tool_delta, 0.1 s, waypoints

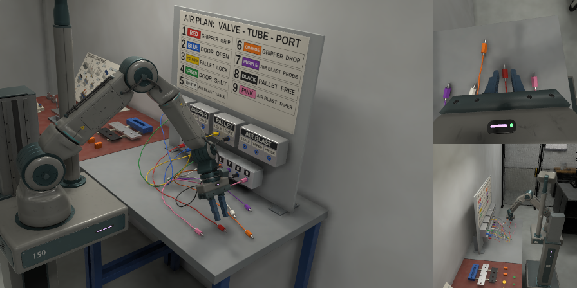R 79 780 1194, 33 86 -38, -75 0 -66, 26. Base. Camera 1686, 3 40 92, 100 -8 0

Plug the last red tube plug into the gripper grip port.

R495500509 B499500500
